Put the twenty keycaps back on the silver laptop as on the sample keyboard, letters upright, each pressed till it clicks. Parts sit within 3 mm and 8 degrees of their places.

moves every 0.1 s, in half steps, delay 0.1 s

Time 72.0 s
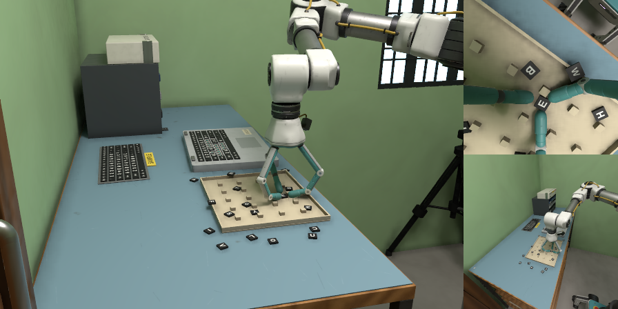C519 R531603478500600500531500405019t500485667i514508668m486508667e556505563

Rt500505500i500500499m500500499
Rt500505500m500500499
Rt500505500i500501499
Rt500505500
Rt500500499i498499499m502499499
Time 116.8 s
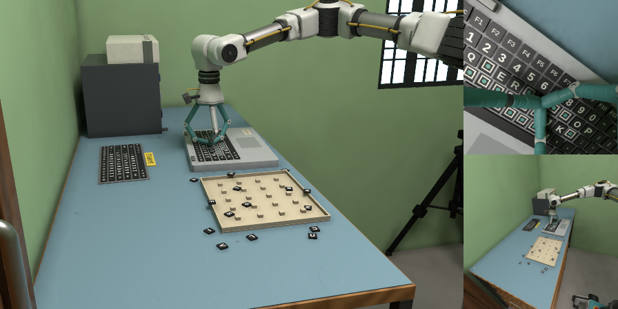C519 R487599559499600500474500597000t500495665i505503666m495502666e574507587

hold
Ri495497499
hold
R506516501
R506498501
R506476497
R507464471500498498500t500499500i499499499m502500499e500480496
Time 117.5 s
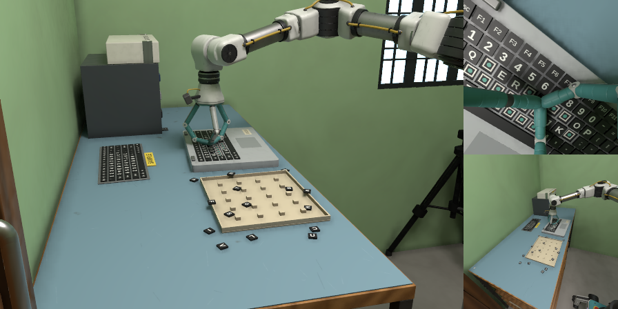C519 R487599559499600500471500596000t500495665i505503666m495502666e574507587

R510456435500496500500t500492501i505503500m495504500
R512466390500494500500t500488501i510506500m490506500
R511482362500492500500t500490501m490506501
R512492346500492500500e453486446
R513498342500492500500i502501500m498501500e450484438
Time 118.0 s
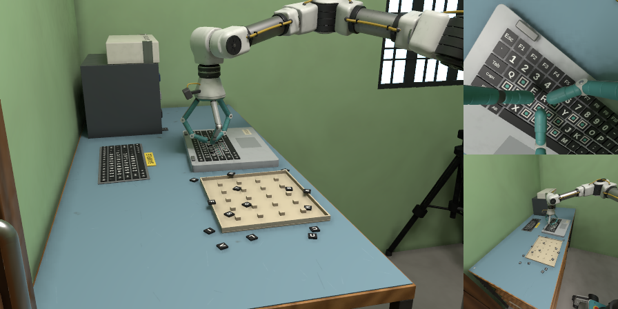C519 R488594544500600500469500595020t500483667i514508667m486508667e571503583

R513496342500492500500e450484432
R516498344500492500500e449488426
R516498344500490500500e448490418
R514498344498490500500e450494414
R512498344498490500500e451496408
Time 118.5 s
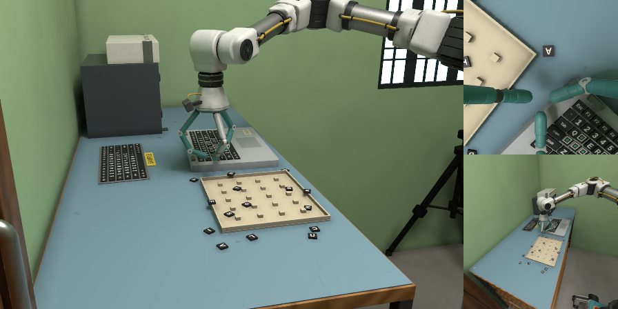C519 R491593514500600500463500593024t500482667i516509667m484509668e560499568

R512498344498492500500e455498404
R514498344500492500500e456500394
R514496344500492500500e462504393
R514498344500492502500e465508387
R514498344498492502500e471508384
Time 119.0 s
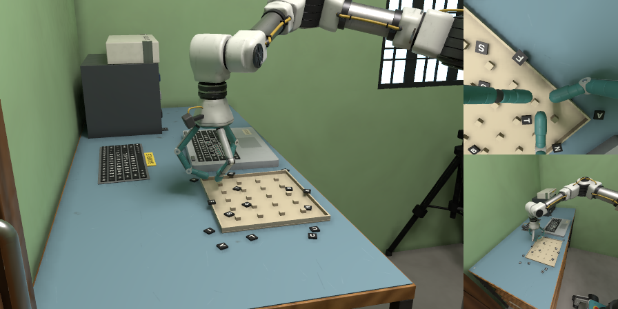C519 R493593477500600500457500590024t500482667i516509667m484509668e550498546

R516498344498492500500e477512378
R514498344498490500500e482516371
R512496344500490500500e489522364
R514502350500490502500e498522366
R512518374
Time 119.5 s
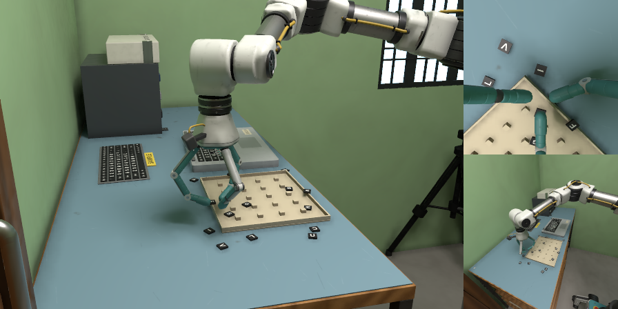C519 R495593444500600500451500587024t500482667i516509667m484509668e545500518

R509534407498496502500
R505532449
hold
R502502496
hold
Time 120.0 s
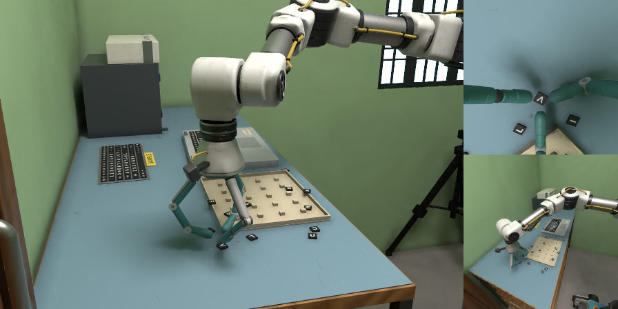C519 R497599425500600500448500585024t500482667i516509667m484509668e546505501

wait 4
R502498500
hold
hold
R507514505
R511528511502500498500
R511534513
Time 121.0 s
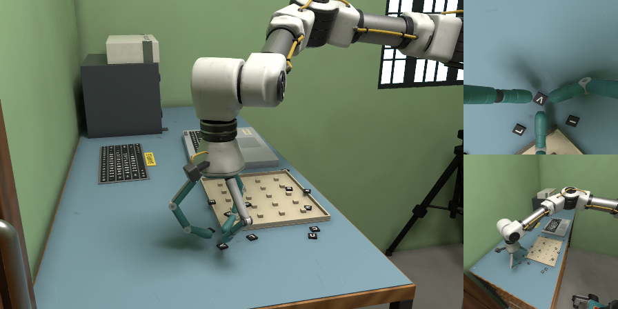C519 R497599425500600499448500585024t500482667i516509667m484509668e546505502

R507526507
R504514502
hold
R502500498
Rt500503500i498499500m502499500
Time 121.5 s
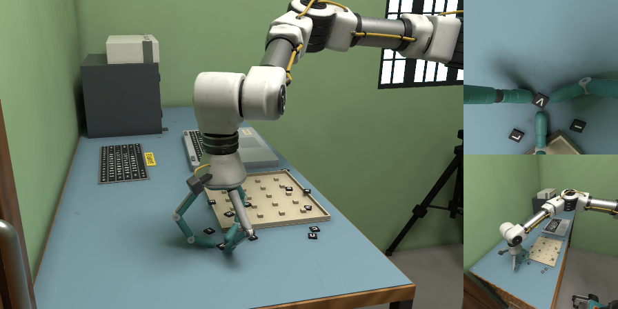C519 R498604427501600500448500585024t500482667i516509667m484509668e545508503

Rt500505500i496497500m504498500
Rt500505500m504498500
Rt500505500i496498500m504497500
Rt500501500i499500500m501499500
Rt500502498i496498497m504498497
Rt500503497i495497496m505497496
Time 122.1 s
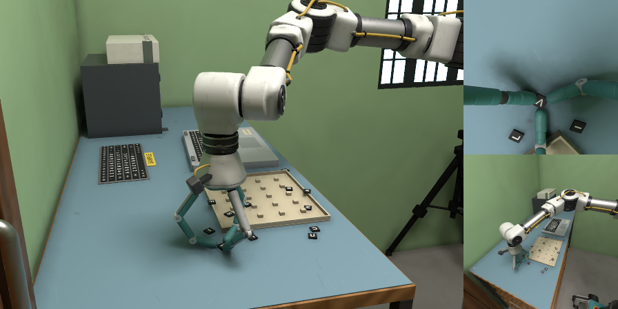C519 R498604427501600500448500585015t500488668i513507668m487507668e545508503

Ri495497497m505498497
Rm504498498
hold
hold
R502488500m504497498
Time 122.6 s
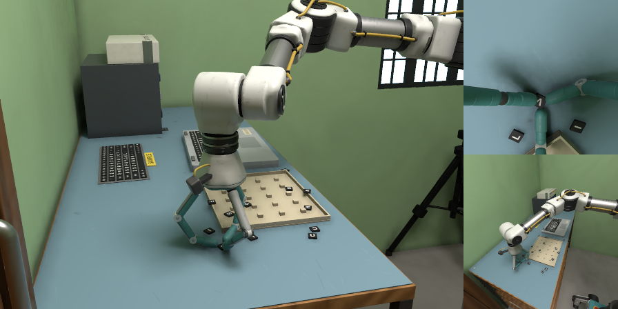C519 R498604427501600500448500585013t500488666i512507667m488507667e545508503

R502476504500496502500
R503460528500482502500
R504450560500462500500e498470562
R503450600500438500500e497468597
R502456626500420500500e504470624
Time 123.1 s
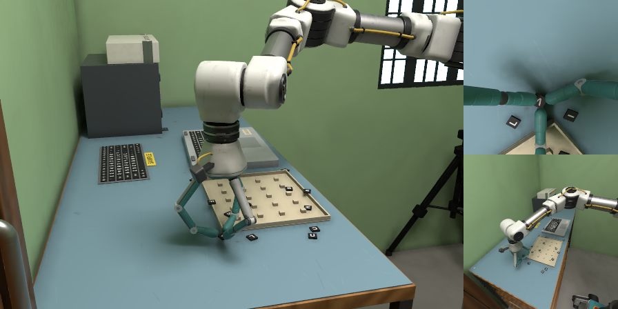C519 R498600429500600500443500582013t500488666i512506667m488507667e545505508

R503472642500410500500e506488634
R502486646500408500500e515496635
R502496646502408498500
R501498644502408498500
R501498644502406500500
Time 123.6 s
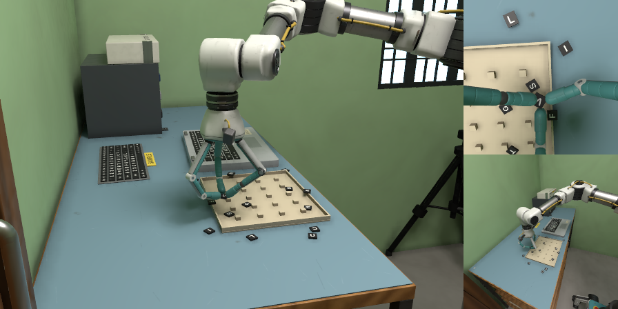C519 R498594460500600499404500529013t500488666i512506667m488507667e547501537

R503498644500406500500e539512617
R504498646500406500500e544510610
R503496644500408500500e550510606
R503498644502406500500e551518598
R501498644502406500500e553518590
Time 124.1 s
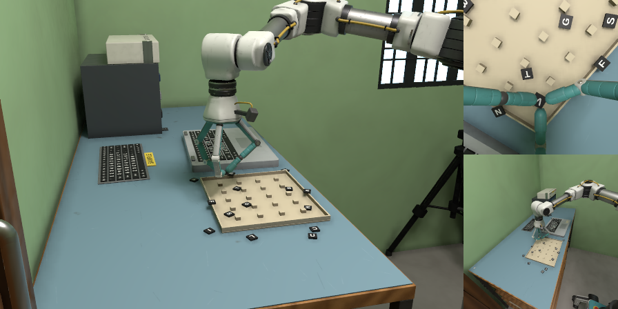C519 R498594489500600499405499467013t500488666i512506667m488507667e556503562

R501498644502406500500e556520585
R501496644502406500500m503497499e560518581
R503496644502406500500e559516573
R501496644502406500500
R501498644502406500500
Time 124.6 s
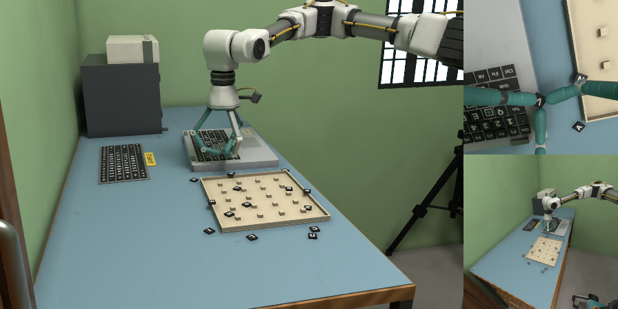C519 R498594524500600499455499411013t500488666i512506667m488506667e569507582

R503500640500410500500
R503508616500424500500
R504514586502444500500
R502514548502466500500
Ri497498499m503497498
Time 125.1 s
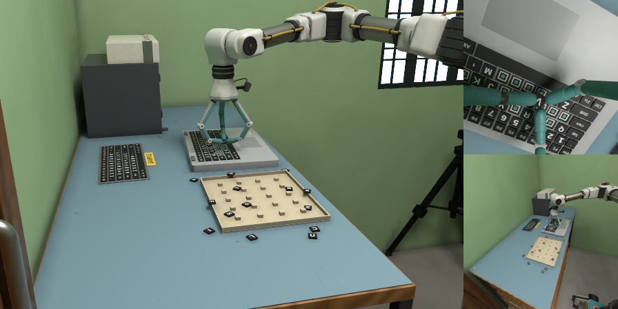C519 R498595552501600499514499401013t500488666i512506667m488506667e580511593

hold
hold
hold
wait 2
R502496496
hold
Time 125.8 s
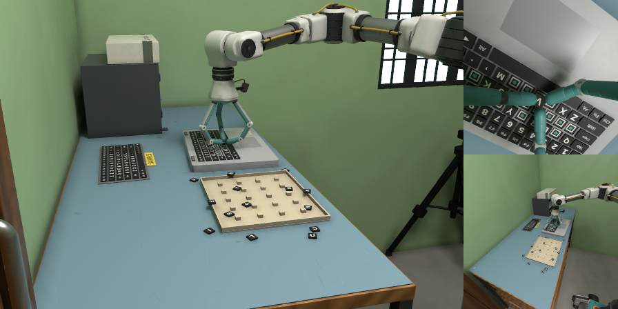C519 R498596555501600500520500402013t500488666i512506667m488506667e581511593

hold
hold
R502504498500498502500
R502510498500496502500
R502514498
R502510498i498498499
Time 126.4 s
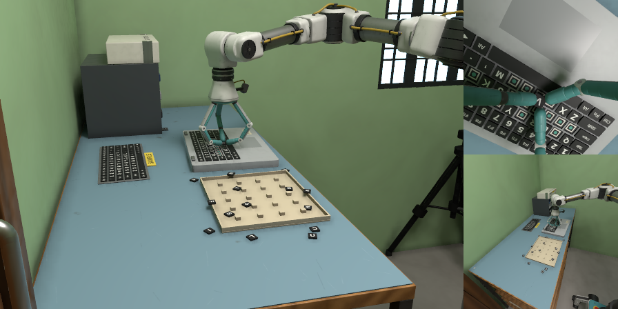C519 R497597554500600500521500402013t500488666i512506667m488506667e580512593

R502506498500498500500t500501500i499499500m501499500
Rt500499500i501500500m499500500e498498498
Rt500498500i501501500m499501500
Rt500497500i502501500m498502500
Ri502501500m498502500
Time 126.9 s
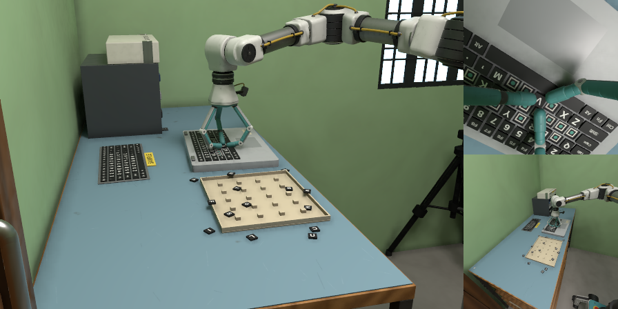C519 R497599554500600500523500403015t500487666i512506667m487506667e580512593

R504494498i501501500
R502490502
R503484506t500499500
R503484506t500499501i501501500
Rt500499501
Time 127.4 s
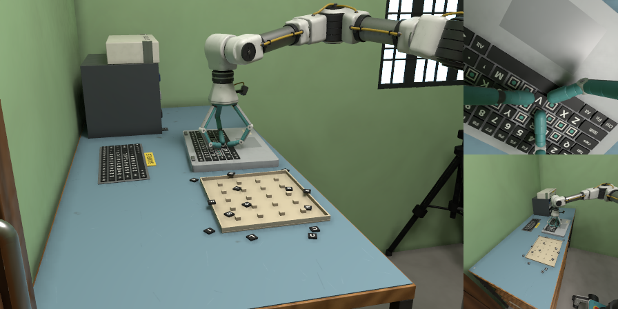C519 R497598555500600500523500403019t500484666i514508667m485508667e580511593

hold
hold
R502498500t500503500i498499500m502499500
R502500500t500505500i496498500m504498500
Rt500505500i496498500m504498500
R502502498t500505500i496498500m504498500
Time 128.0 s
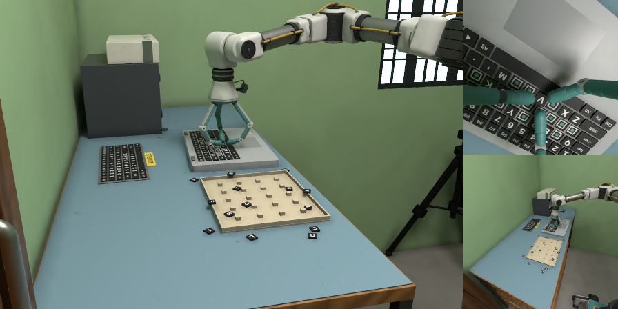C519 R497597555500600500523500403016t500487667i513507667m487507667e581511593

R502506498t500505500i496498500m504498500
R502510498t500505500i496498500m504498500
R502512500500502500500t500505500i496498500m504498500
R504514500500504500500t500504500i496498500m504498500
R506518499500506500500i496497500m504497500
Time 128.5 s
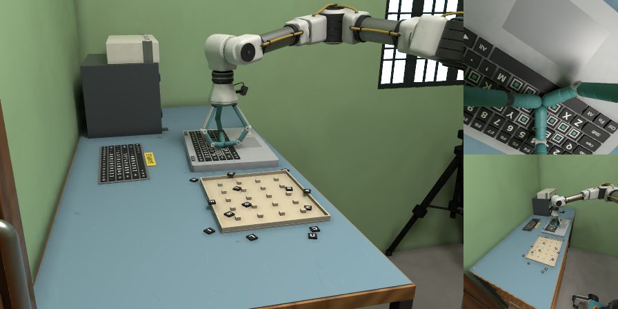C519 R497599555500600500522500403001t500495667i507504667m494504667e580512593

R506524499500506500500t500499501i500499500m500499500
Rt500502499i497498498m503498498
R506522499t500504498i496497497m505497497
hold
Rt500503500i496497499m504497499
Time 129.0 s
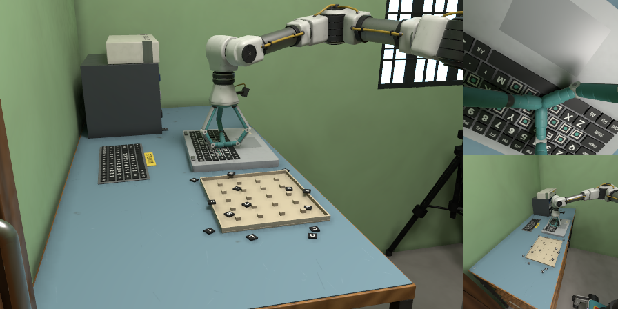C519 R497600556499600500519500402000t500496665i505504665m495503666e581512593

hold
R506514499
R506496499
R507478493
R511464469500490498500t500499501i500499500m500499500e498484496
R512456435500480500500t500492501i506503501m494503500e485478485
R516464394500468500500t500487501i510506501m490506501e469478473
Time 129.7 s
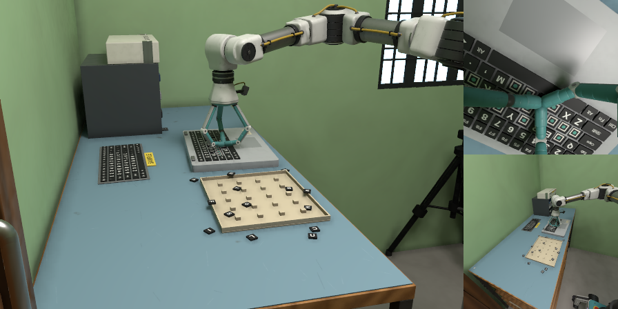C519 R497598555500600500520500402000t500495666i505503666m495503667e581512593

R518482368502460500500t500489501m491505501e458484462
R522494353502456500500e449488452
R522496349500454500500i502501500e445490445
R524498347500454500500e444490441
R520498347498454500500e442494433
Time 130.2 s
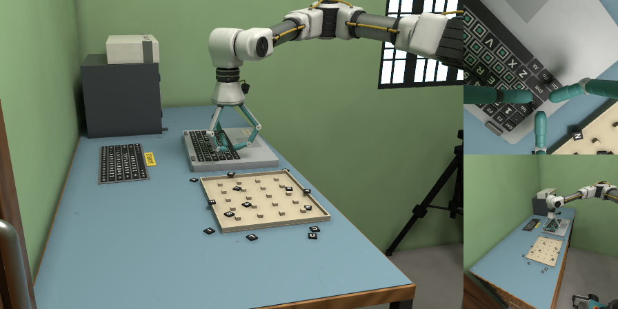C519 R501594528500600501547501412024t500482667i516509667m484509668e572507585

R522498347500454500500e441490425
R520498353500456500500e442494421
R519514378500462500500e449502426
R514528408498472498500
R509526449
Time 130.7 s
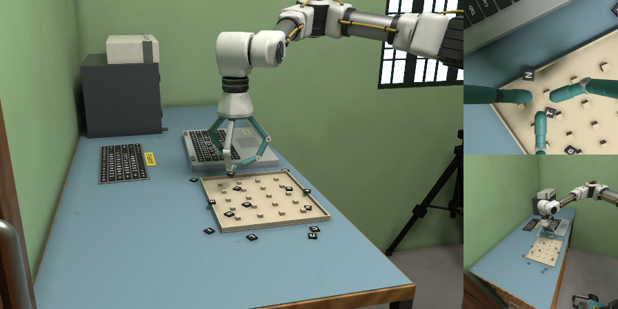C519 R505594497500600501573501432024t500482667i516509667m484509668e559505569

R506514477498494500500
hold
hold
hold
hold
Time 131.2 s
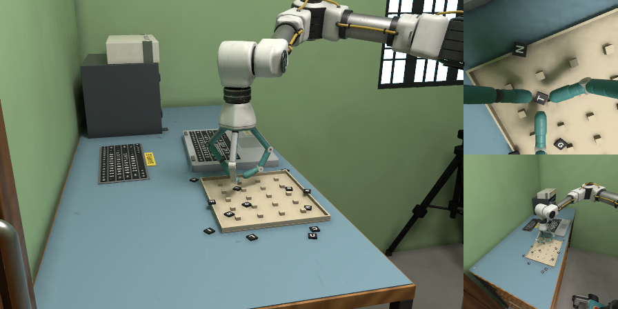C519 R506598490500600500578500437024t500482667i516509667m484509668e557507565

hold
R502498500
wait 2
R501512494500488500500
R501524490500478500500
R501530490500478500500
R501524494
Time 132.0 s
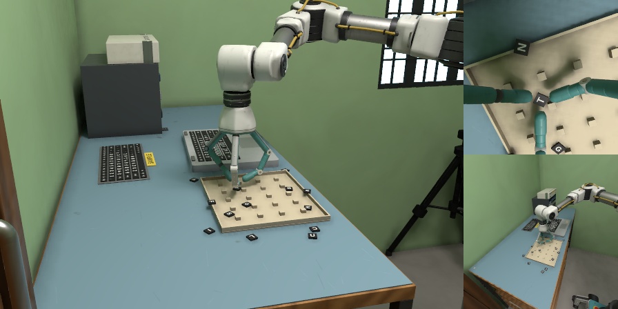C519 R506601490500600500582500443024t500482667i516509667m484509668e556508564

R502514498
hold
hold
Rt500503500i498499500m503499500
Rt500505500i496497500m505498500
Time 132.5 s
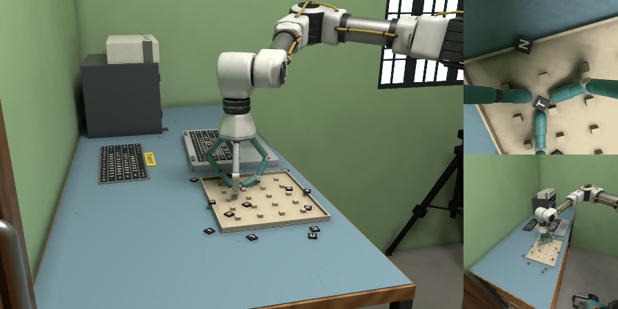C519 R505603489500600500584500446024t500482667i516509667m484509668e556510564

Rt500505500m504498500
Rt500505500i496498500m504497500
Rt500505500i500501500m500500499
Rt500505500m500500499
Rt500500499i497499499m503499499
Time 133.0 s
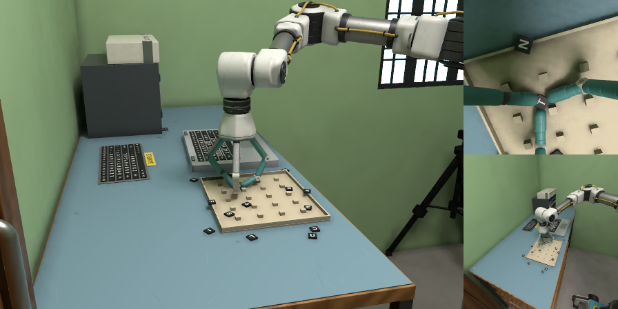C519 R506603489500600500584500446014t500490668i514507668m487507668e556510564

Rt500501498i494497497m505497498
Rt500502498m506497497
Ri494497497
hold
hold
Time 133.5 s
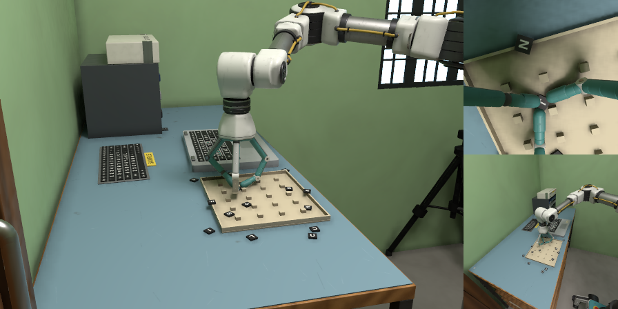C519 R506603489500600500584500446012t500492665i514506668m487505667e556510564

R504486498
R502474504
R495460529500490500500
R486456562500480500500e526486540
R473456599500466500500e537490557
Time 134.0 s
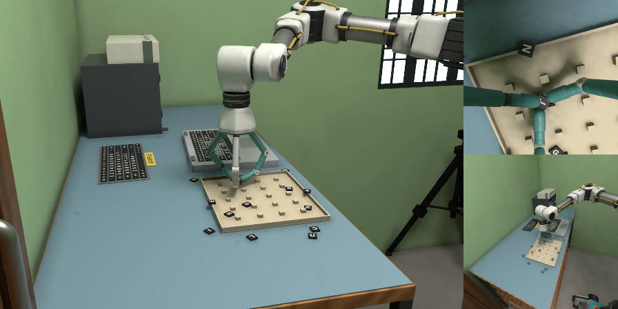C519 R505599492500600500585500448012t500492666i514506668m487505667e556509565

R466462628500458500500e544494564
R461476642500454500500e546502564
R462488648500452500500e546506560
R462496650502450500500
R462498648502450502500
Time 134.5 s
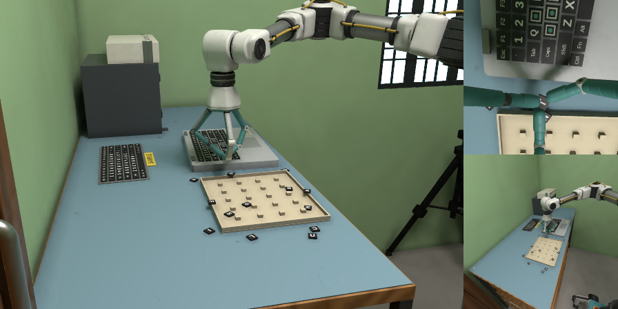C519 R497594520501600499597499477012t500492666i514506668m487505667e566507578

R462496648502450502500
R463498644502452502500e527512530
R469506619502460500500i493498497
R478514586502470500500
R488514547
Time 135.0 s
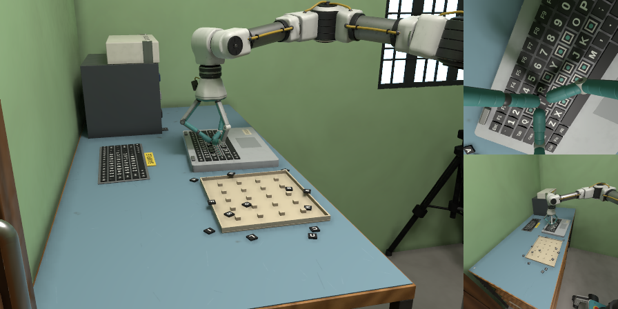C519 R489594548500600500600500509012t500492666i514506668m487505667e573510586

R496506520502492502500i494498497
R500498504500498502500
hold
hold
R502506496500498500500
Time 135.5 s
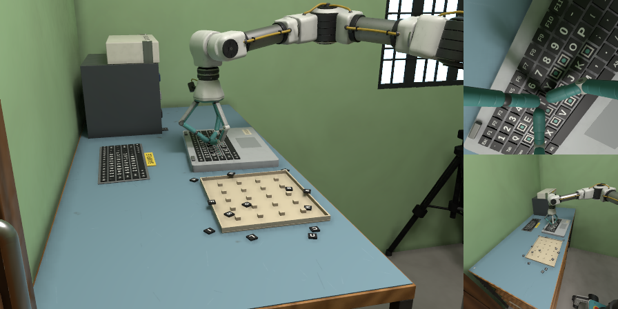C519 R487596555500600500599500516012t500492666i514506668m487505667e573511587

R502512496500496500500
R502514496
R502510498i495499498m505499498
R502504498t500501500i498500500m502500500
Rt500499500i501500500m499500500
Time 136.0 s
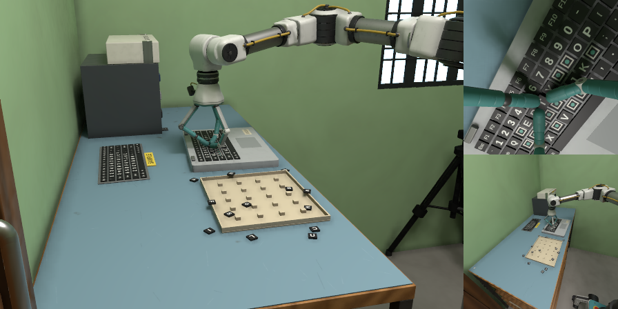C519 R487599554500600500598500518012t500492666i514506668m487505667e573512587

Rt500498500i501501500m499501500
Rt500497500i502501500m498501500
Rt500497500i503501500m497502500
Rt500497500i504502500m497502500
Ri504502500
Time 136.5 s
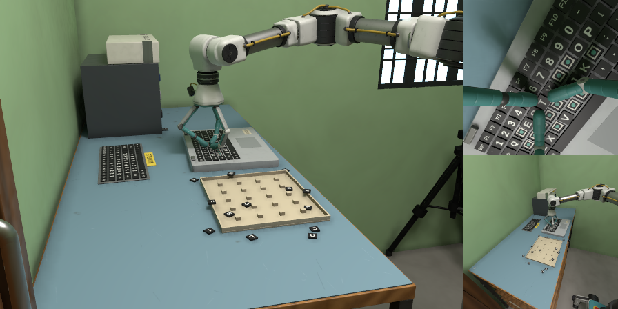C519 R487599554500600500598500518018t500489666i516507668m485507667e573512587

Ri502501500
R506490499
R506484499
R506484499t500498500i499500500
Rt500497501i497499500m502500500
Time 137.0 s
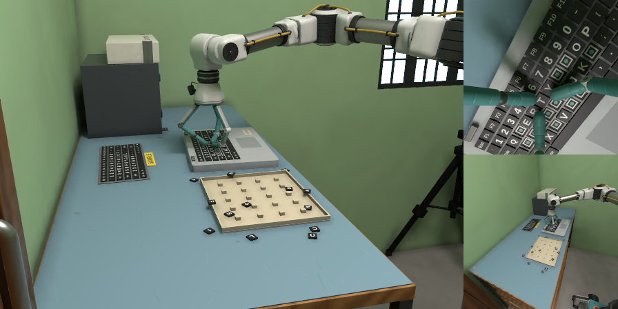C519 R487598554500600500598500518022t500487666i518509667m483508667e573512587

Rt500497501
Rt500498501i498500500
Rm500501500
Rt500502501i497499500m503499500
R502498500t500504500i496498500m504498500
R502498502498500502500t500505500i496498500m504498500
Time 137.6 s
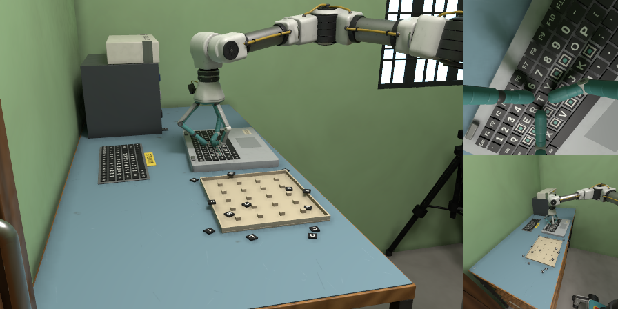C519 R488597554500600500598500518018t500485668i514508667m487507667e573512587

R504500500t500505500i496498500m504498500
R504500500t500505500i496498500m504498500
R504504498t500505500i496498500m504498500
R502508498t500505500i496498500m504498500
R502514500t500505500i496498500m504498500
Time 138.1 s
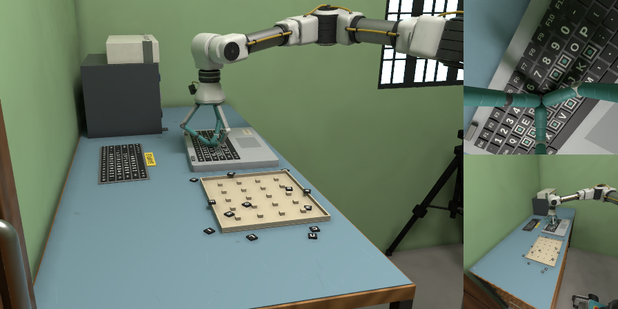C519 R488598555499600499598501518002t500494667i507504667m493504667e574512588

R502514500i496497500m504497500
R504520502t500501500i498498499m502498499
R504524504t500503498i496497497m505497497
R504526504t500504498i495496497m505496497
hold
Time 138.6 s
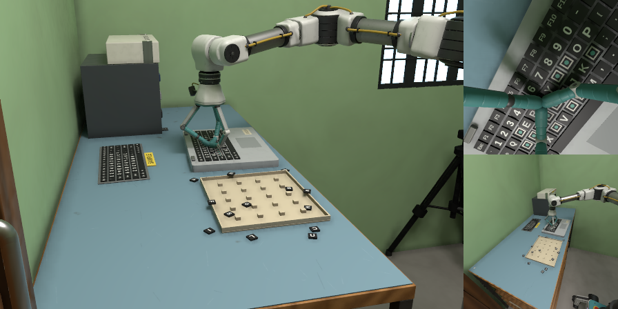C519 R487599554498600499598502518000t500496665i506504666m495504666e574513588

Rt500503500
hold
hold
R506498503
R508478497502502498500i496497499m505497499e504488502
R514466477502508498500t500499500i499499499m501499499e500482498
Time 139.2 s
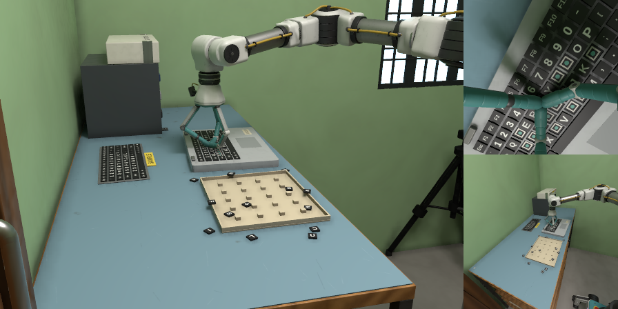C519 R487599555499600499598501518000t500496666i505503667m495503667e574513587

R523458444500518500500t500492501i505503500m495503500e495480494
R533468406500528500500t500487501i510505501m490506501e491484489
R539482382500536500500t500489501i509505501e480490480
R542494368500542498500m495503500e471492471
R542498364500544498500e467494465
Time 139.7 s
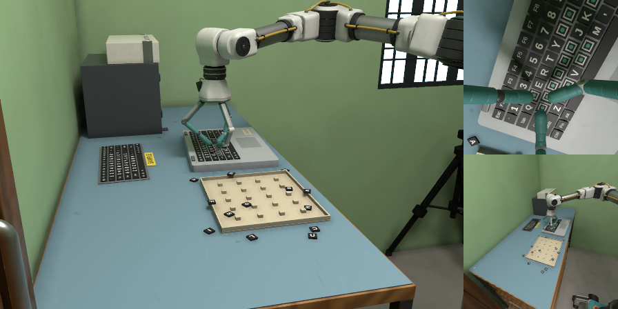C519 R492594539499600500600501501022t500482668i515509668m485509668e573510586

R542498364500544498500e462490457
R540498368500542500500
R536504390500536500500
R527512419500526500500
R516512454
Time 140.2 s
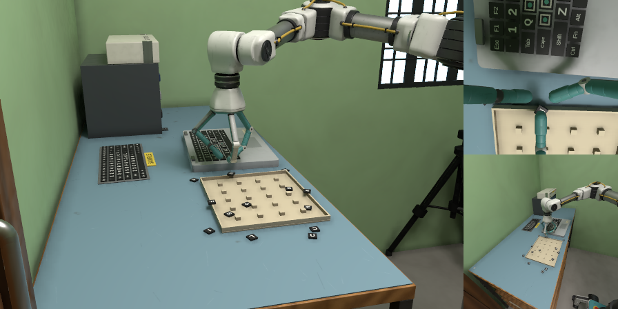C519 R501595512500600501596500471023t500482668i516509667m485509667e565507578

R508506479500506500500
hold
hold
hold
R503512494498500500500
R505524489
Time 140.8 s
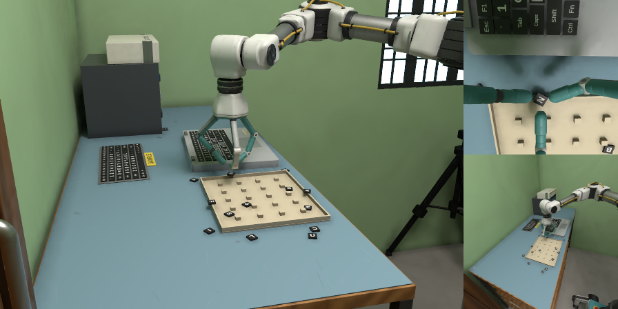C519 R502596508500600501594500467023t500482668i516509667m485509667e563508575

R505530489
R503522492
R502512496
hold
hold
